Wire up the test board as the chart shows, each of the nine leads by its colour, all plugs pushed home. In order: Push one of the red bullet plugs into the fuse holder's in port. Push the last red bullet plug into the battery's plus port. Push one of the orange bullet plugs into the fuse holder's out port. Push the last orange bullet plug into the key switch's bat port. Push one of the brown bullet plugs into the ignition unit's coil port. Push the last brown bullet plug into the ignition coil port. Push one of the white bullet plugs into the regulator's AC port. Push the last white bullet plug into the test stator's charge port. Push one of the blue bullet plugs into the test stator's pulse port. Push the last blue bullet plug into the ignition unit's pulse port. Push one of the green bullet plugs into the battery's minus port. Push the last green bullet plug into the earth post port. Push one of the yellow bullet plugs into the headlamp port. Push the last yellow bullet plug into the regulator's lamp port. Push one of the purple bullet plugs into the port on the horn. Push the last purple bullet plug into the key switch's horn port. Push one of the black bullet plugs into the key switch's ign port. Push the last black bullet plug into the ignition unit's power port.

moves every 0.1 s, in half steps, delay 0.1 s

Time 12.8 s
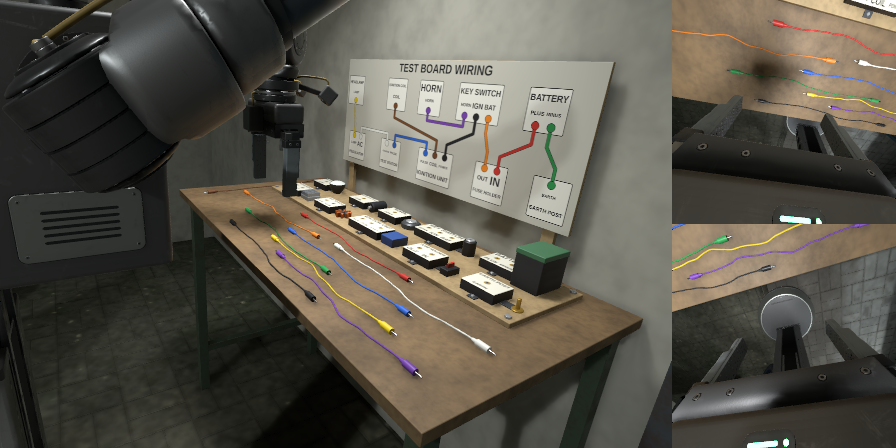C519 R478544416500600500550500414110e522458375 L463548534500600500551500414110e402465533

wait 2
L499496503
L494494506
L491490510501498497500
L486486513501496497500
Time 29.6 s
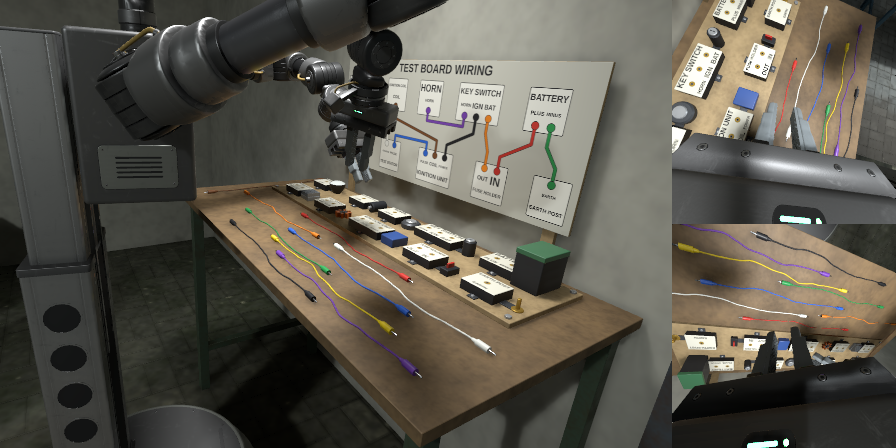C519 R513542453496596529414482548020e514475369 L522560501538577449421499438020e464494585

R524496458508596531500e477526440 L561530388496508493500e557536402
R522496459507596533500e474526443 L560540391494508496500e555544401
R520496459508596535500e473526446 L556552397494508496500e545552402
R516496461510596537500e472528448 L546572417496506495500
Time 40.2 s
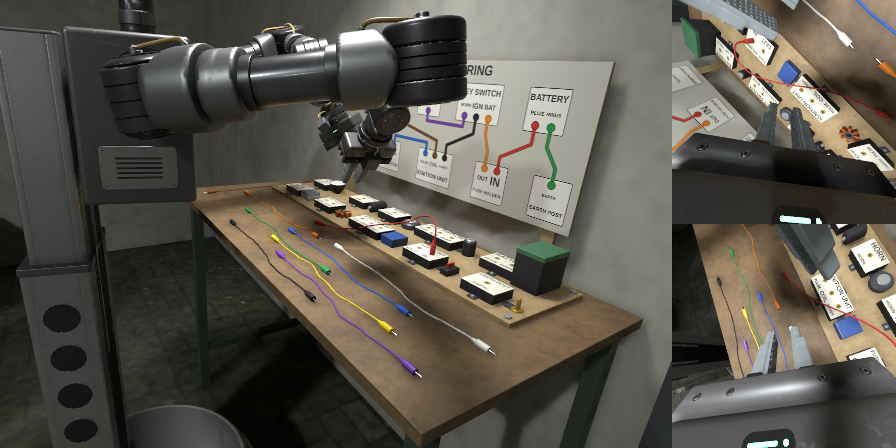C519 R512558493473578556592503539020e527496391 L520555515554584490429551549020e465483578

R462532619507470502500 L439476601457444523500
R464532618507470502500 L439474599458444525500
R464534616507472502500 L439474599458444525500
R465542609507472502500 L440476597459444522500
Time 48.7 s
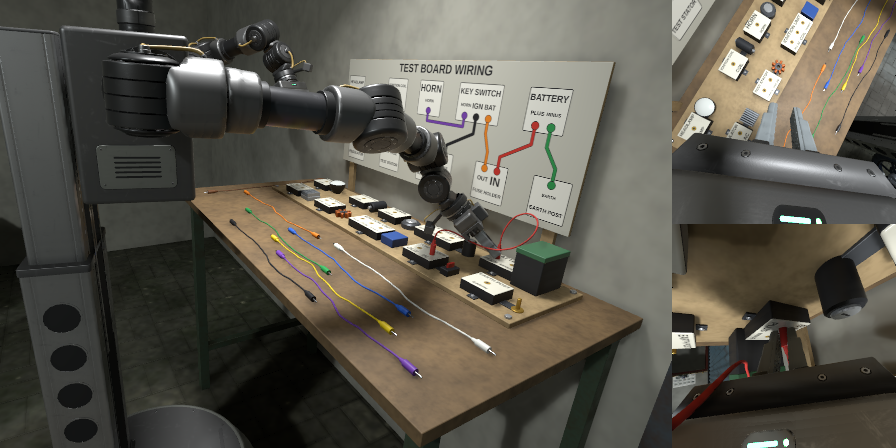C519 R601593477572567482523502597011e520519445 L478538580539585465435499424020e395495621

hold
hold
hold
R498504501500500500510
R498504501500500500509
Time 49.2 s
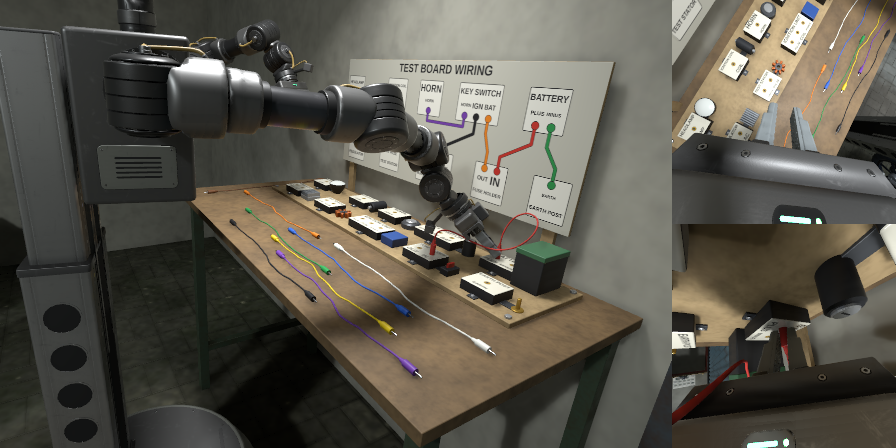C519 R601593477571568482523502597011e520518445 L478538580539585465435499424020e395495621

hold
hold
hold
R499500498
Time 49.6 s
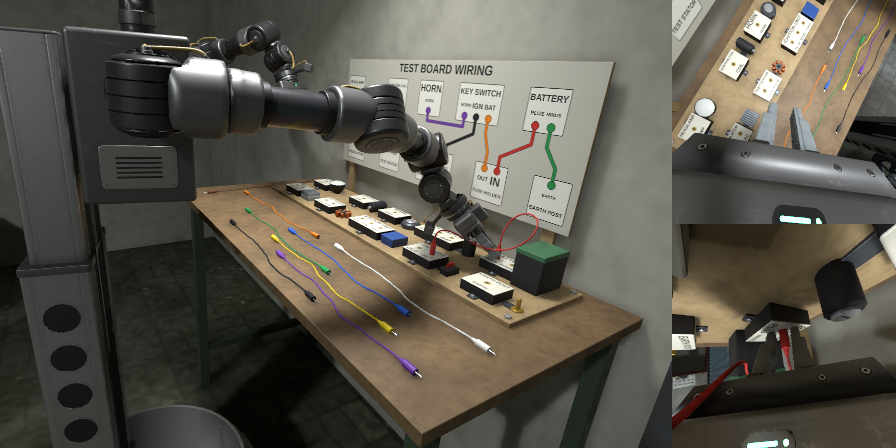C519 R601594477571568482523502597020e520518445 L479538580539585465435499424020e395495621

R488488502 L503508484
R468466507 L509524457499502498500
R449438513506506504500 L517542427497506497500e527506499
R437414515517516511500 L524556403494510494500e543510496
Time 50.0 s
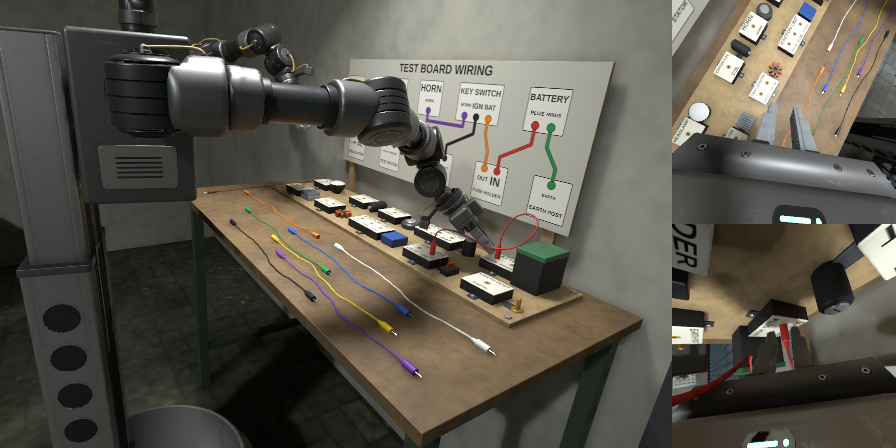C519 R598591478571568482523502597020e521515443 L480540576539585465434499425020e396496621

R433400514530528519500e502412482 L534566389491514492500
R432400506538538525500e497400478 L540570387490516491500
R432410487542544530500e498400456 L542568388490516491500
R430422461544546531500e502402419 L538568383490516491500
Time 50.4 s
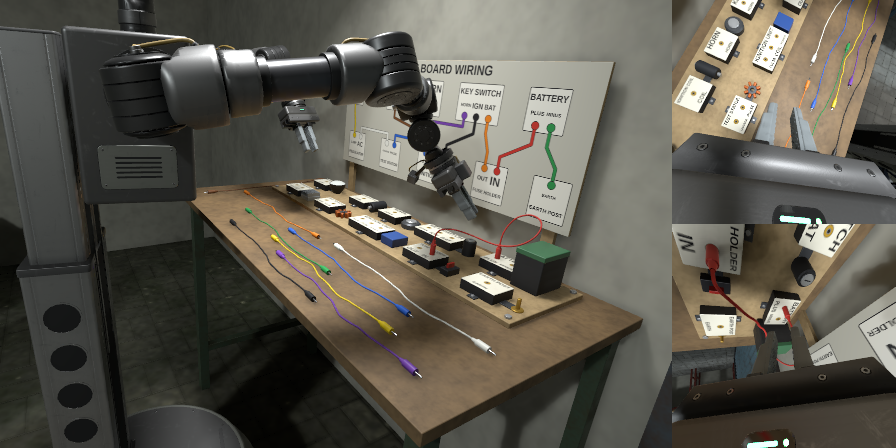C519 R583569480557581485544485589020e522498439 L488555552540581456427499432020e409499620

R429436433546548531500e503408385 L530570382490514491500
R430452414546548531500e497416362 L519576383491514492500
R432460407547546533500e488430348 L509582397491514492500
R432464407545546533500e484462334 L501592417491512492500
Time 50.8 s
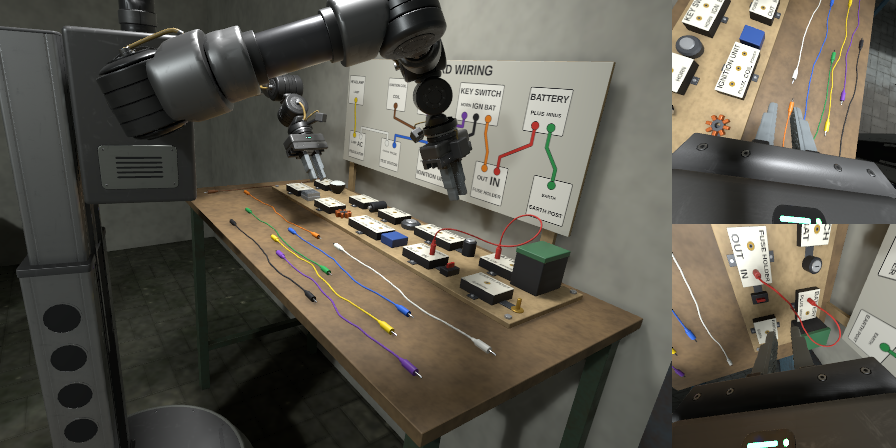C519 R570558469539592497571473565020e523478417 L494568531539576448421499439020e428508615

R431462409545546533500e479494326 L498590444494508494500
R431462409547546533500e470516320 L497576467
R432462407547546533500e455530319 L501556483
R434464406546544531500e439542328 L500534494
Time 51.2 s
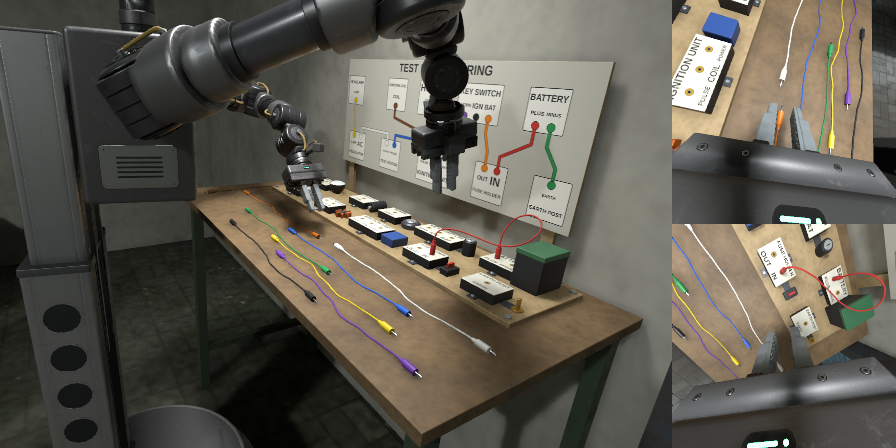C519 R556550449519596519593476529020e518475380 L494586518538572442417500444020e436524610

R435462408546544529500 L499520498
R434462411544542529500 L501510502
R439466419534532524500
R450474433520520514500
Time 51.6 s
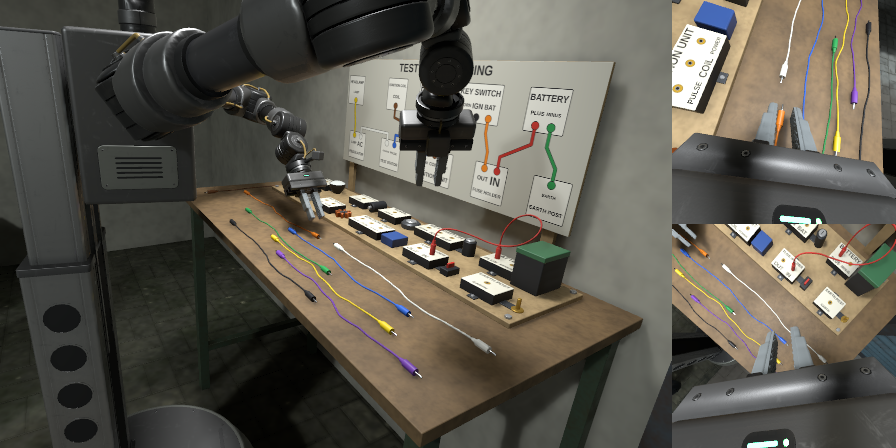C519 R541542428510587547599495489020e504485346 L494591517539572443417500444020e436527610

R466482457509508508500
R483492482
R497498497501500502500
hold
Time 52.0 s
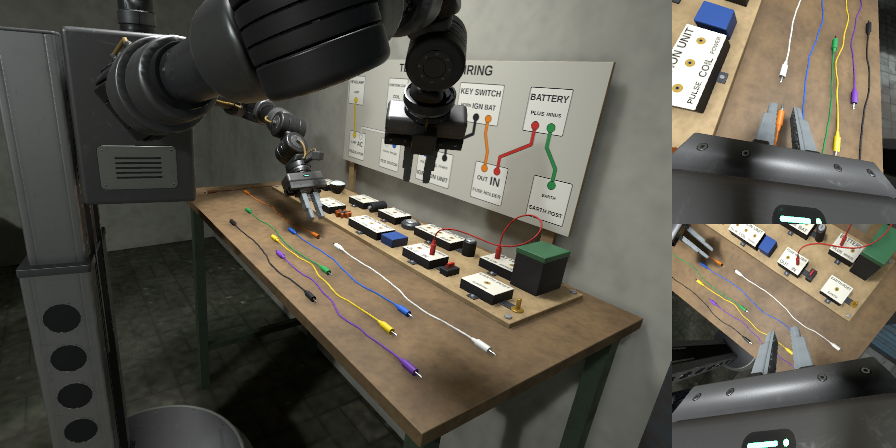C519 R536538420509585552599500483020e494491334 L494591517539572443417500444020e436528610

hold
hold
hold
R498498501
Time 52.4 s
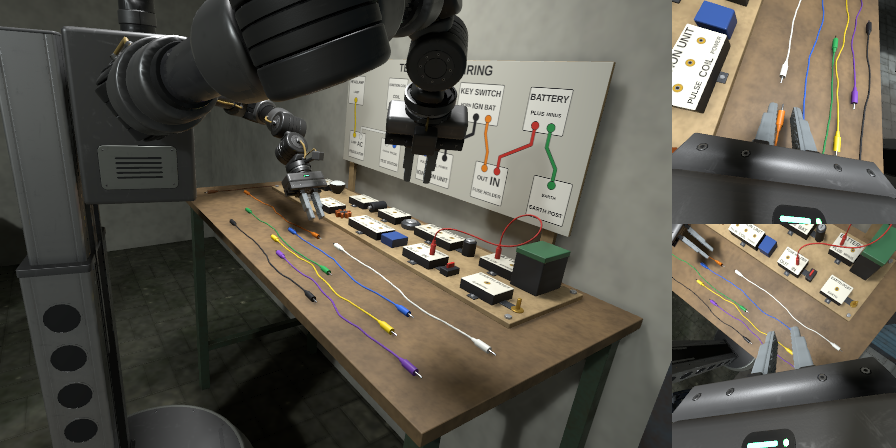C519 R536538420509585552599501483020e494491334 L494591517539572443417500444020e436528610

hold
hold
hold
L497520499
L496538499
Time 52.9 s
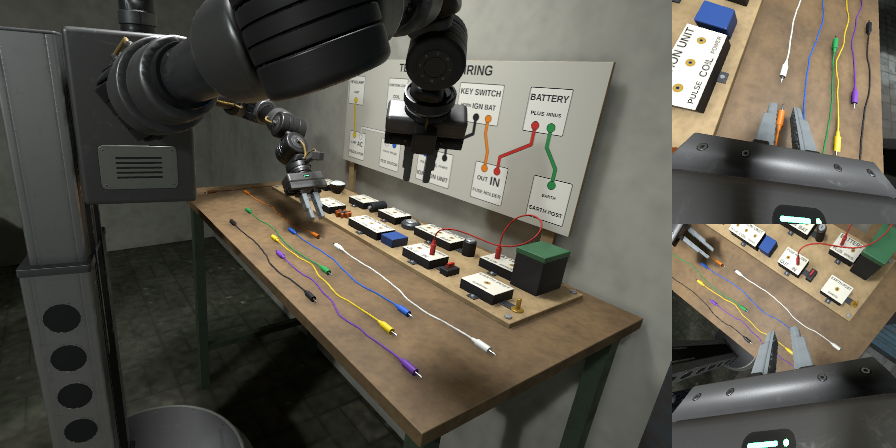C519 R535538420509585552599501483020e494491334 L494591517539572443417500444020e436528610

L496544499
R500500500 L498536501
L500528500499500498500
L500520500
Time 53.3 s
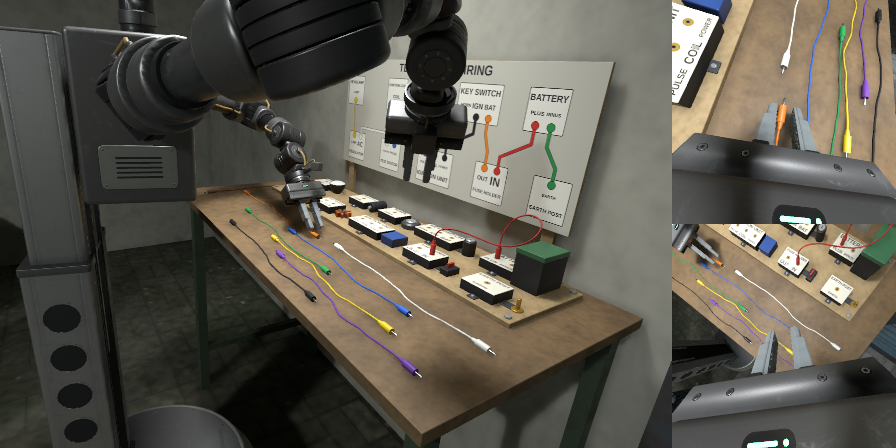C519 R536538420509585552599501483020e494491334 L494599517538572443417500444020e435533609

L500514500
hold
L498502501
hold
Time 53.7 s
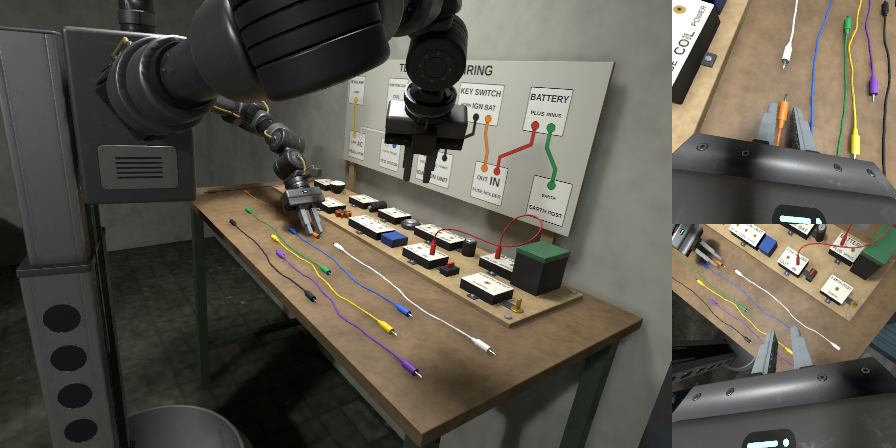C519 R536538420509585552599501483020e494491334 L494602517539572442417500444020e434536608

hold
L500500500
L500500500500500500480
hold
L500500500
hold
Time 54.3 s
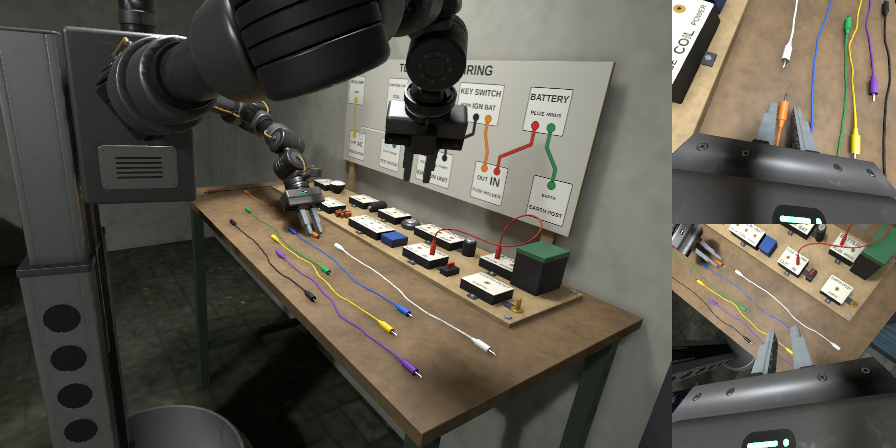C519 R536538420509585552599501483020e494491334 L493603517539572442417501444020e434536609

hold
hold
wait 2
L500468500500502500500
L502434499503506497500
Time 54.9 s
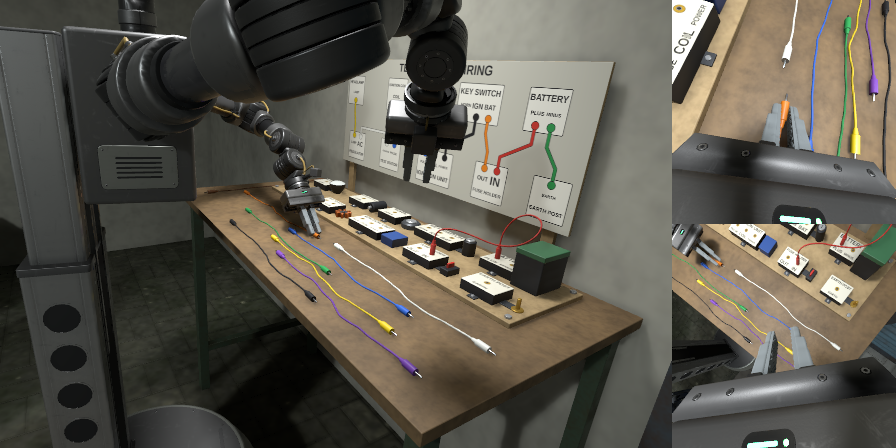C519 R536538420509585552599501483020e494491334 L493603517539572442417500444010e434536609

L511418494519520487500
L521420487535538478500e562414479
L533432480543548471500e578408461
L543450477545550470500
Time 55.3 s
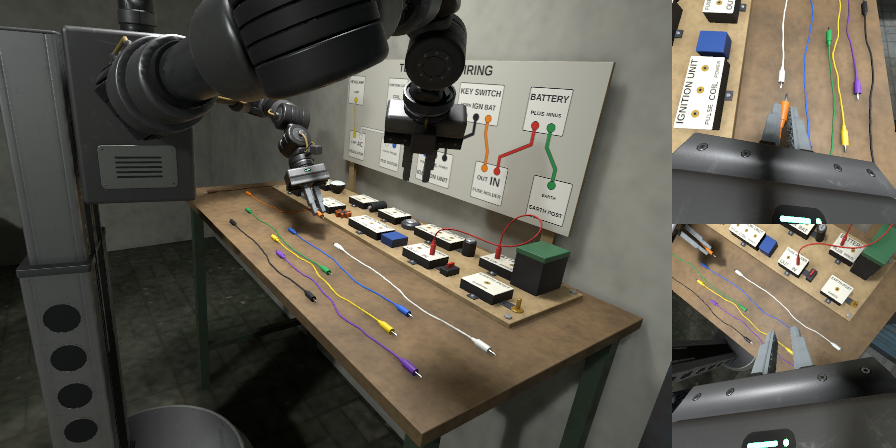C519 R535538420509585552599500483020e494491334 L496585516537576447409518463010e441523607

L552464474545550470500
L556474472543548471500
L558484472544548468500
L560492471544548468500
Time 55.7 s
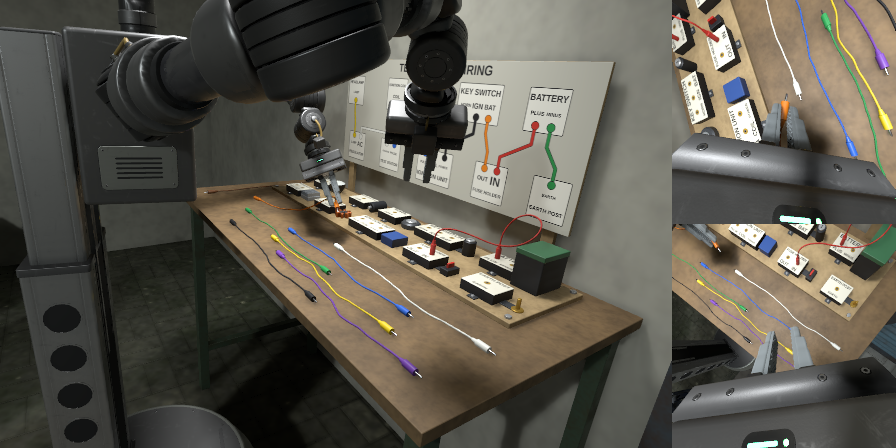C519 R536538420509585552599501483020e494491334 L507579510537584460410543507010e457509596

L561494469544550468500
L561494469542548469500e549462426
L561494469542548469500e543468428
L562492470544548468500e537474430
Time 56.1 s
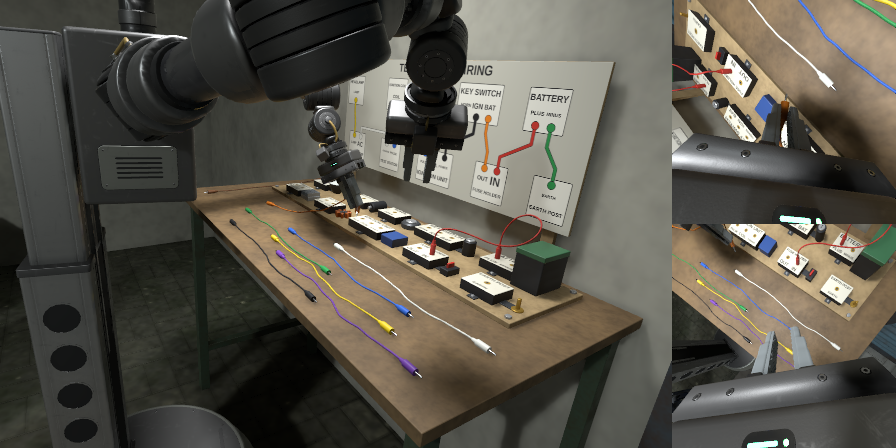C519 R536538420509585552599501483020e494491334 L521577504544585472432552552010e469501581

L560494471544550468500e532480434
L561494469544550468500e527478436
L559494469542548469500
L560494471542548469500
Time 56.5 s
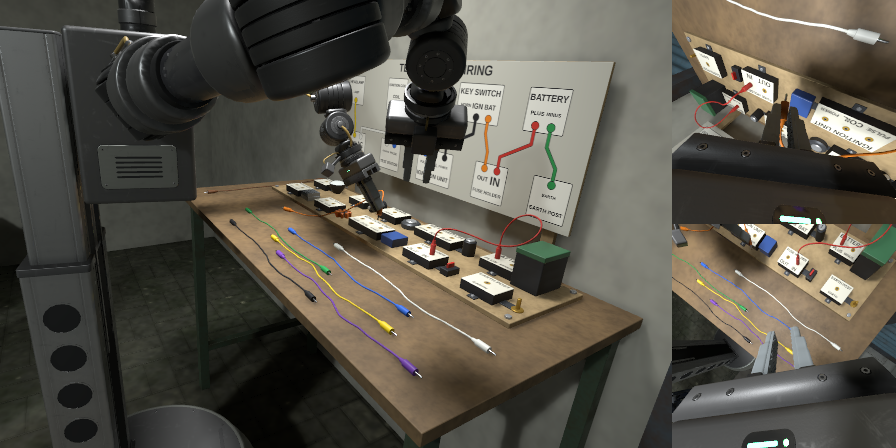C519 R536538420509585552599501483020e494491334 L534576498554582482468540586011e476496566

L562494470543550466500
L562496470542550469500
L567504467537544473500
L569516466530536477500
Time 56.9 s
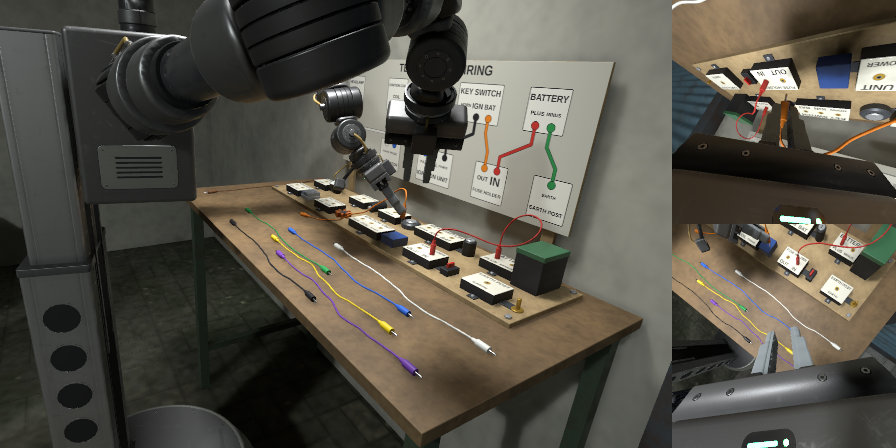C519 R536538420509585552599501483020e494491334 L545575492565575485504516599011e480495555

L550534474518522485500
L527546487
L509540497
L501528502e502516495
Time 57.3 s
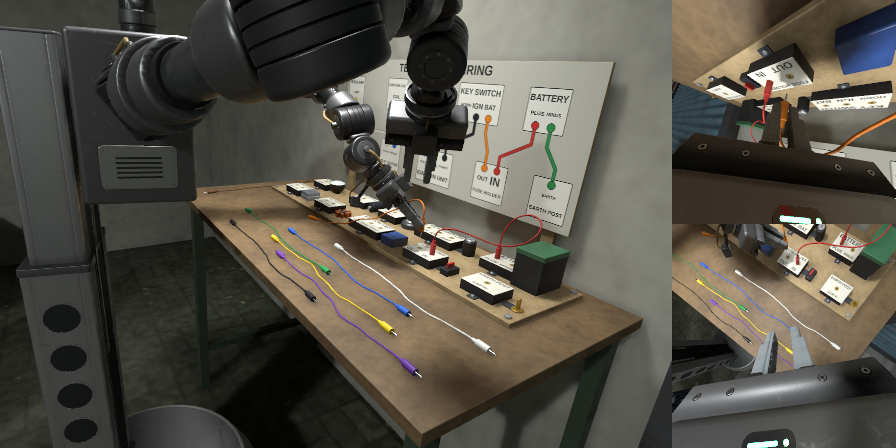C519 R536538419509585552599501483020e494491334 L556583487570570484523500597011e483501547

L498514501
L498508501
L498502501500500500500
hold
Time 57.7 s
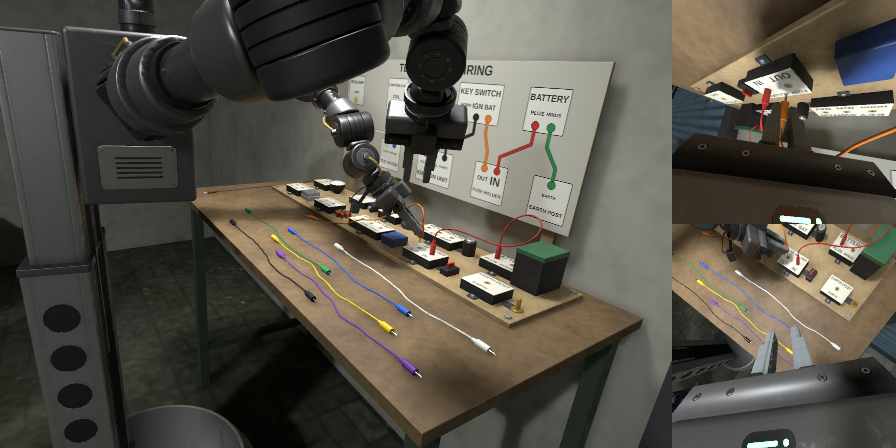C519 R535538420509585552599501483020e494491334 L556585487570570484522500597011e483503546

hold
L500500500
hold
L500504500
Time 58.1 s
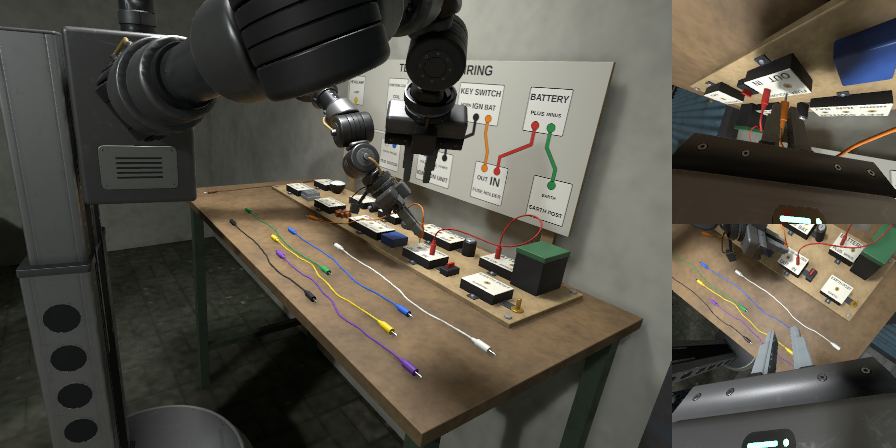C519 R536538420509585552599501483020e494491334 L556586487570570484523500597011e483503546

L502512499501500497500
L503518501
L501518502
L501518502
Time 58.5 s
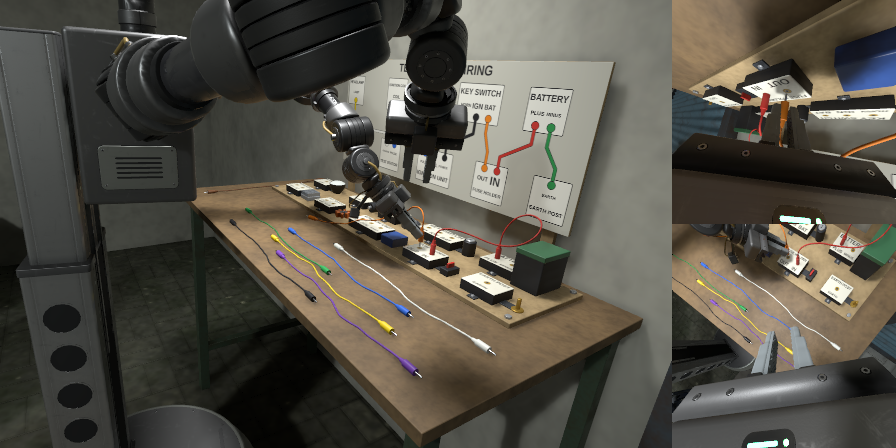C519 R536538420509585552599501483020e494491334 L557588487570569484523499597011e484505546

L500522500
L501524502
L501526502
L501526502
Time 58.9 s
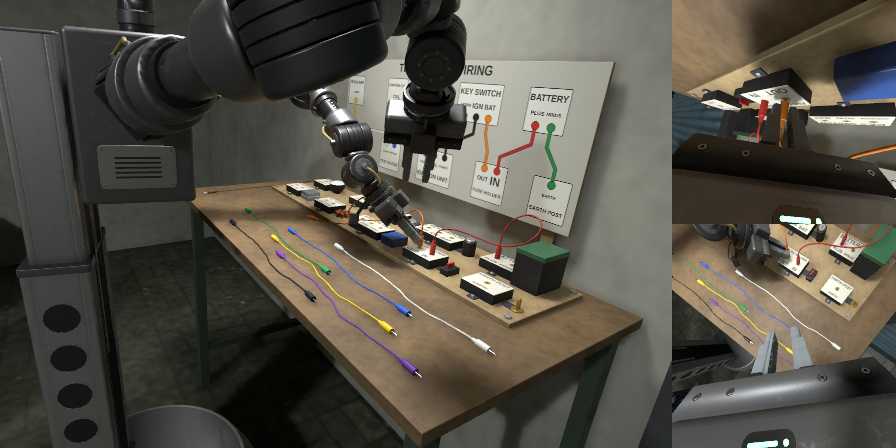C519 R535538420509585552599500483020e494491334 L557591487571568484522500597011e484508546

L501526502
L501518502
L501510502
L501506502
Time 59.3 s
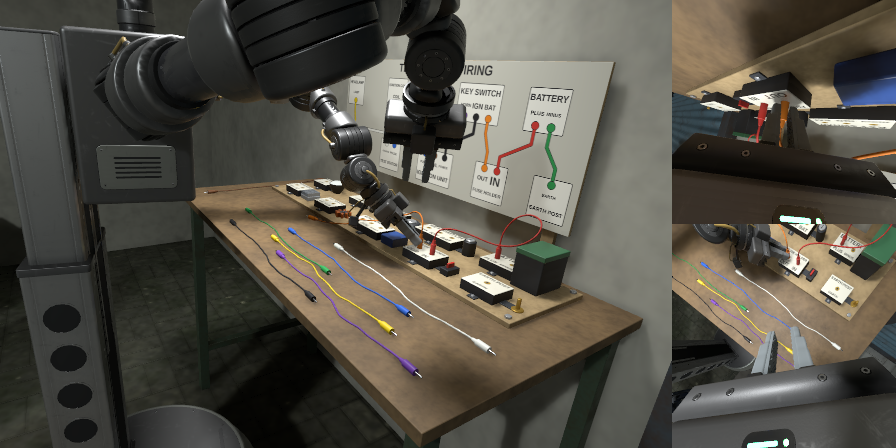C519 R535538420509585552599500483020e494491334 L557592487572568484522500597011e484509546

hold
hold
hold
L501506502501500502510
hold
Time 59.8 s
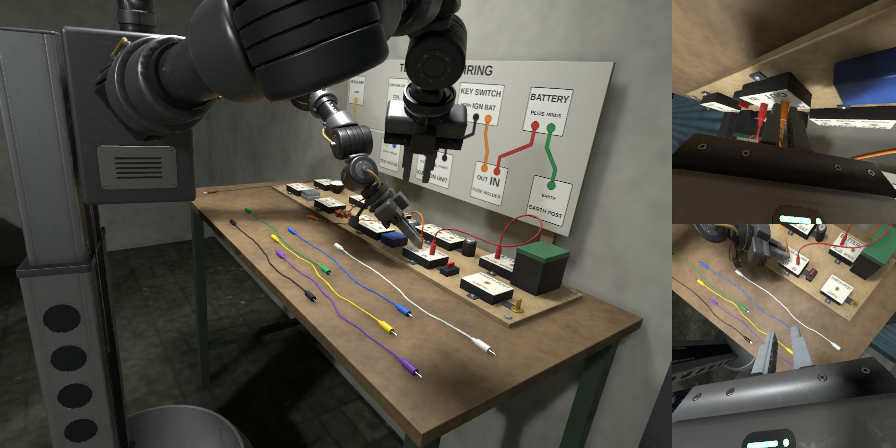C519 R535538420509585552599500483020e494491334 L557592487571568484523500597011e484509546

hold
hold
L488486502
L470468506
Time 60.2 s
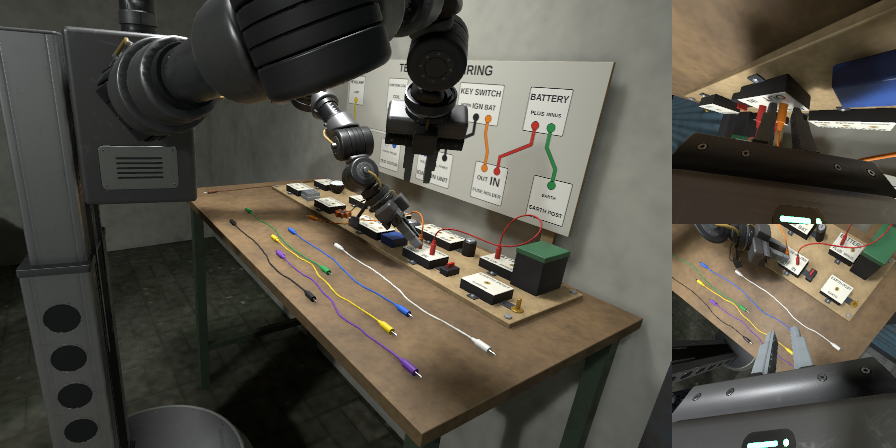C519 R536538420509585552599501483020e494491334 L557593487570569484523500597021e484509545

L459442510
L457416510e486424526
L463398508e483412518
L468392507e480414515
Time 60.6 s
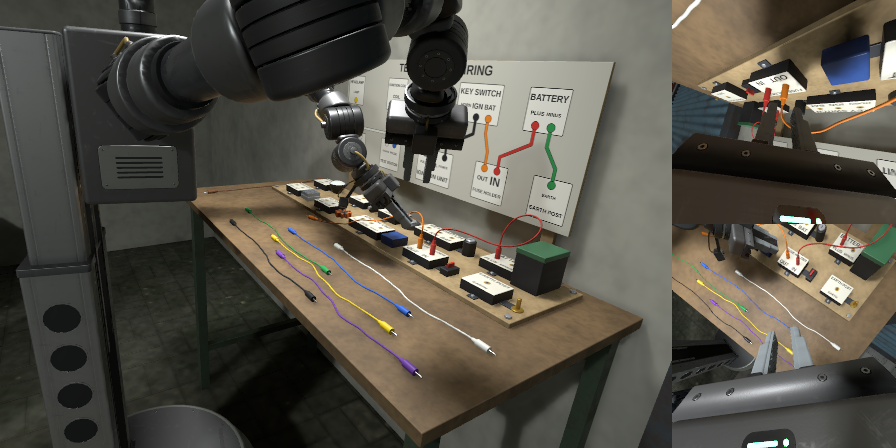C519 R536538420509585552599501483020e494491334 L549579489571569484523500597021e482499550

L477398506e477422514
L483414506e479434507
L489442504e484454503
L494476502
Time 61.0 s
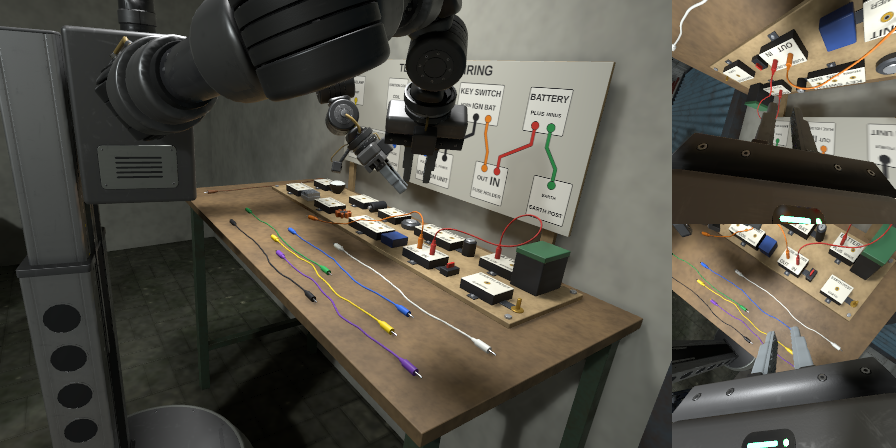C519 R535538420509585552599501483020e494491334 L544561490571569484523500597021e478483553

L500494500
hold
hold
B500500505
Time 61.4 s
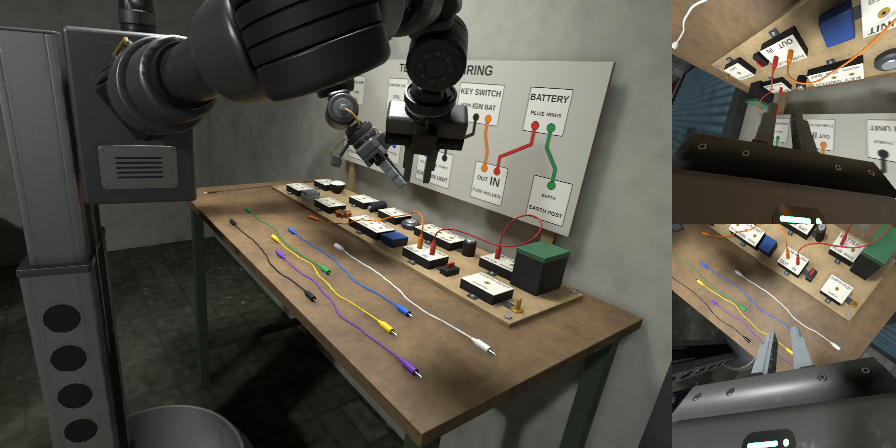C519 R536538420509585552599501483020e494491334 L544558490570569484523500597021e477480553

B500500518
B500500532
R500500506 L500500506 B500500536
B500500527
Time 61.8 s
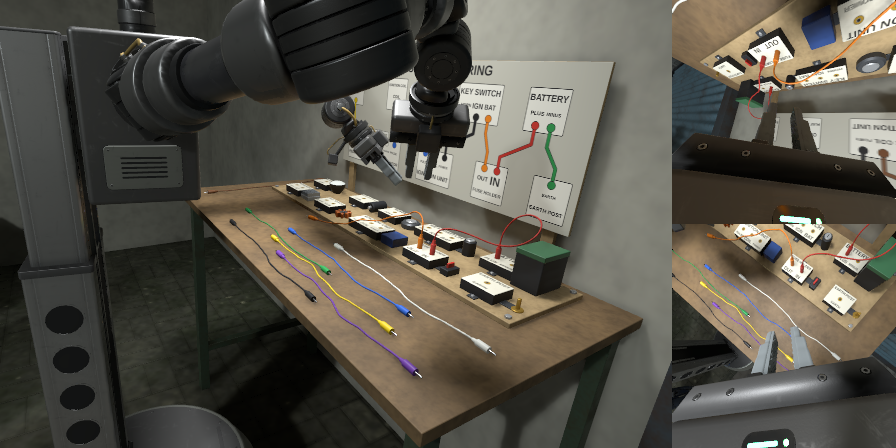C519 R538538428505585553599501489020e500491339 L542558499571569489516499599021e472480557

hold
L499498492
hold
R501500496
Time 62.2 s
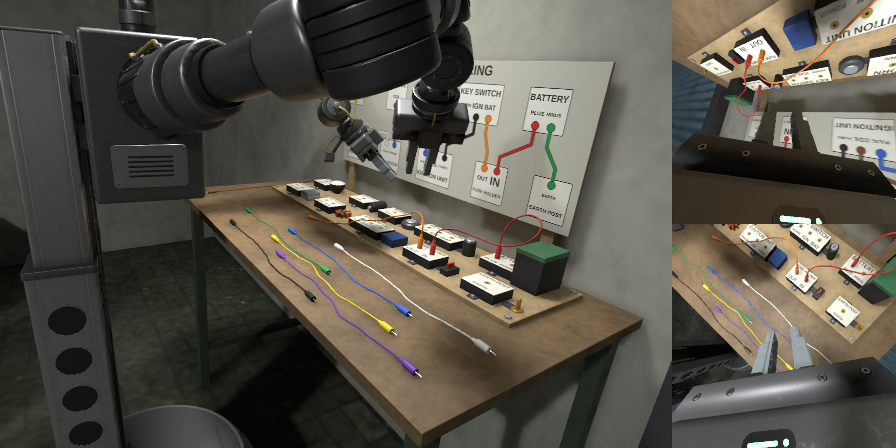C519 R539538434503585553600501493020e506491344 L540558504572569491513500599021e467480561

hold
hold
L499500503
hold
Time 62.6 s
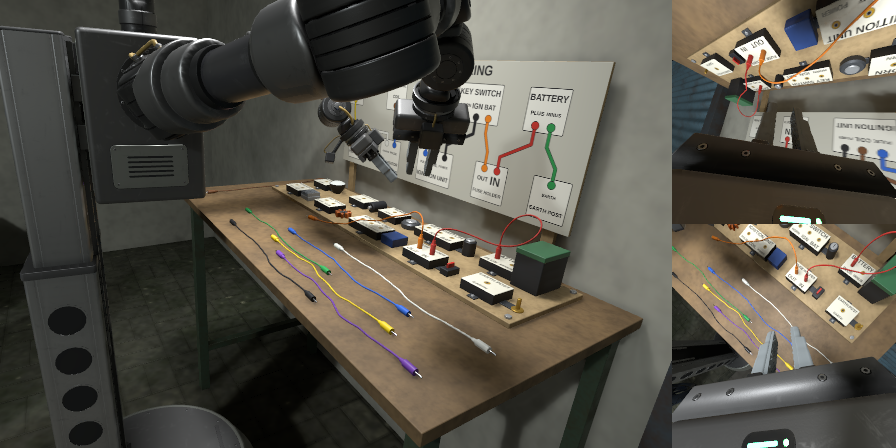C519 R539538434504585553600501492020e505491344 L540558504572569491513500599021e467480560

hold
hold
R489506529500498500500 L479494526494494502500
R478516558500496500500 L456488551487484505500
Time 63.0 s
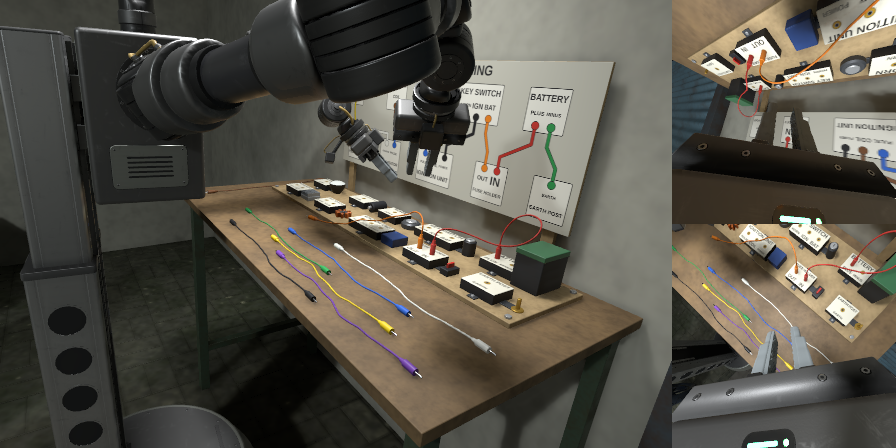C519 R539539434504585553600501492020e505491344 L540558504572569491513500599021e467480560

R465524588500488500500 L441484569476468510500
R456526608503482501500 L438484572465454514500e462478555
R455530617504476501500 L440484571457446517500e458478557
R457532614504474501500 L440486567458444519500e455482555
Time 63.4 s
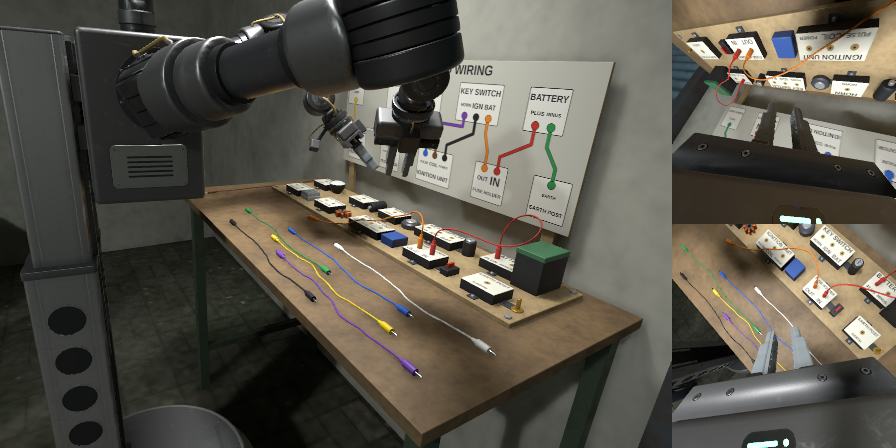C519 R532543450499585553600501500020e513489354 L529555516569572494491516598021e461477572

R455532615505472502500e554494596 L440486567456442519500e450484557
R455530615505474502500e549498601 L440486567456444519500e446486559
R455530617506474500500e545502607 L441484569456444519500
R453532617506472500500 L439484569456444519500
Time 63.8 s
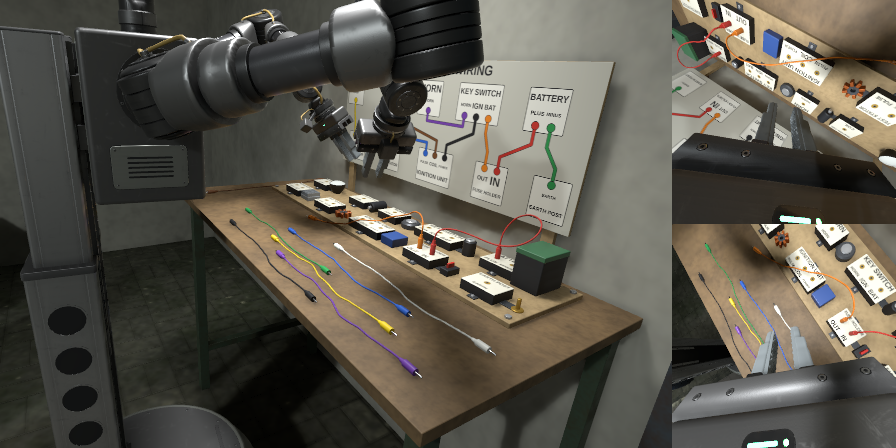C519 R521551477486583554598502522020e524487374 L515552532560580496447544573021e450474584

R455532615505472502500 L441484569458444519500
R455530617505474502500 L441484569458444519500
R457530616504474501500 L443486568456444519500
R455532617504474501500e509518626 L440484567455444517500
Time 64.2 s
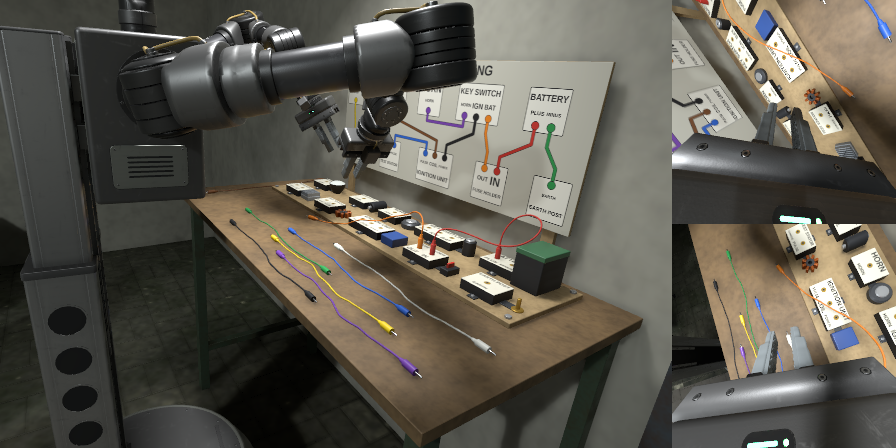C519 R513556498476581553592503538020e532491399 L504549544553585494422552536021e435474598

R455532615504474501500 L441484569455444517500
R456530612504474501500 L441484569458444519500e404516552
R457530614506474500500 L440484567458444519500e401518544
R458532612506474500500 L442486566458446519500e402524540
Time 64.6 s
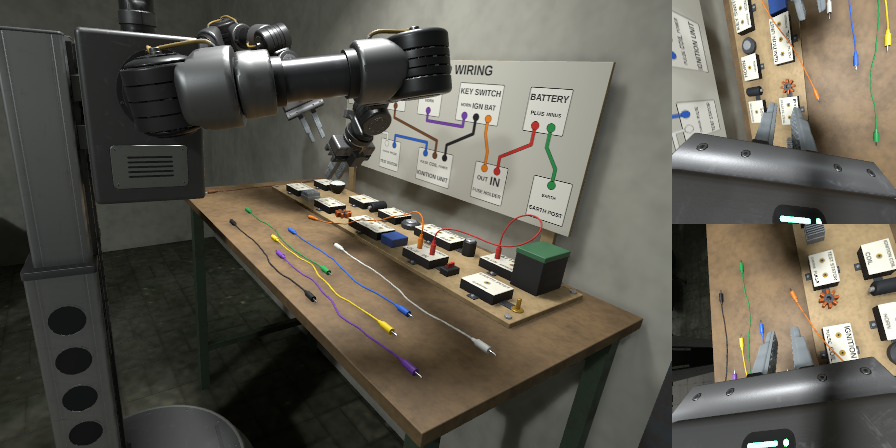C519 R503563522465579549583502556020e532495426 L491545559547587486412544484021e415477610

R458544607504474501500 L442486566458446519500
R461556602504476501500 L441484569458446519500
R468574581504480501500 L440484571457446517500
R480584558503486501500 L440484571461450515500
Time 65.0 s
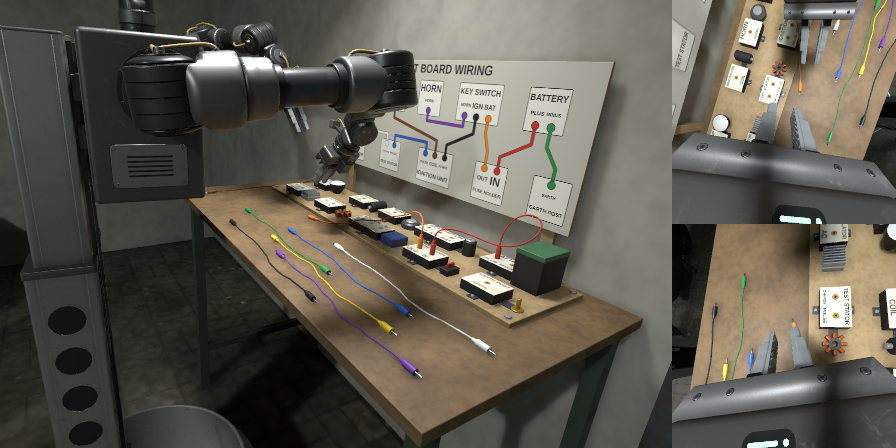C519 R493572545455577544571501571020e524502452 L479542573543587476423521439021e394484617

R490576533502494499500 L445486563472466512500
R495560516 L454488552486482507500
R501538504 L474492528495492504500
R502524499 L491496510
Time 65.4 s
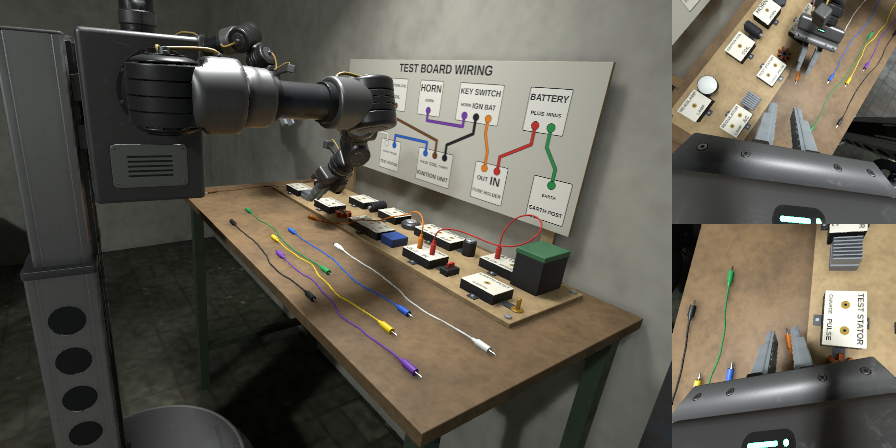C519 R490588554452577542566500575020e518513463 L467539586544585469442500419021e377491619

R502512499 L500500500
R502508499
hold
hold
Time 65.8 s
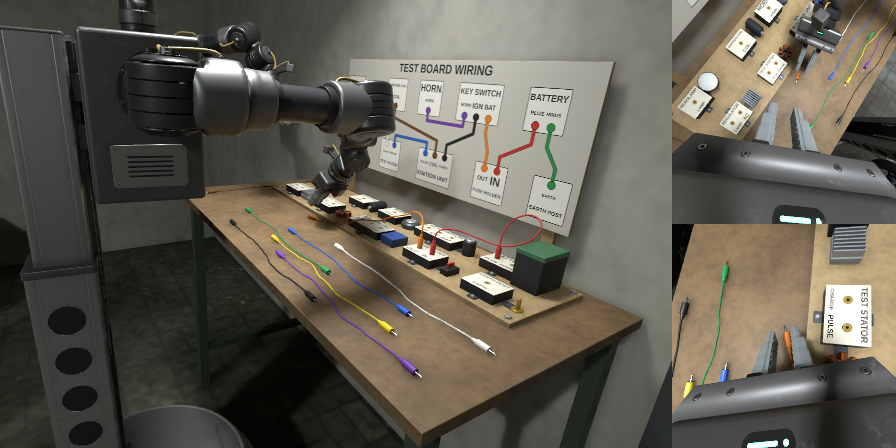C519 R490592554452577542566500575020e517516464 L466539588543585469443499418021e375492619

hold
hold
R497518499
R493536498e495518504
R493542498e495524504
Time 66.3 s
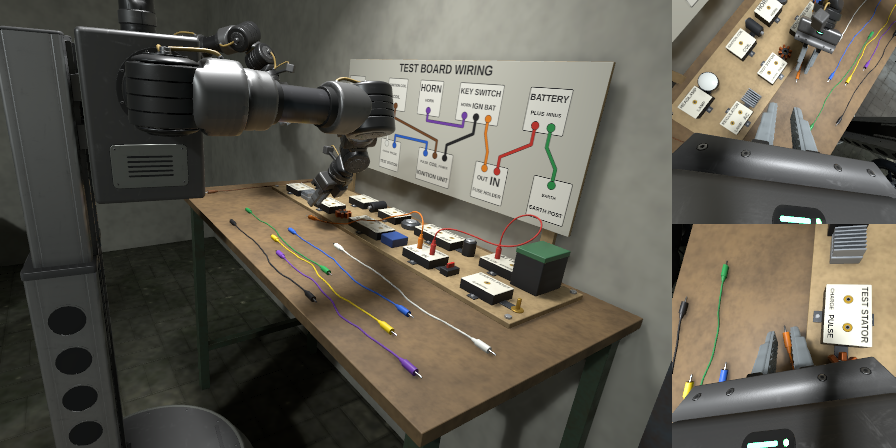C519 R490593554452577542566500575020e517517464 L466539588543585469443500418021e375492619

R498536501500502500500e495522504 Le497496499
R500528500
R502520499
R501514497
